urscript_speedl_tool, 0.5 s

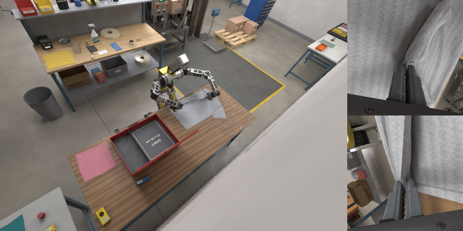R 164 1481 1215, -39 77 51, 47 64 -61, 5. L 630 1478 1418, -31 87 39, -53 -50 68, 3. Base. Camera 1512, 11 80 59, 99 -13 0

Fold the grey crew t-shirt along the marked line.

speedl(in_tool([0.000, 0.001, 0.001, 0.00, 0.00, 0.00]), a=5) # right
rq_move(219) # right
speedl(in_tool([0.001, -0.001, 0.001, 0.00, -0.01, -0.01]), a=5) # left
rq_move(217) # left
set_base([0.000, 0.000, 0.000])
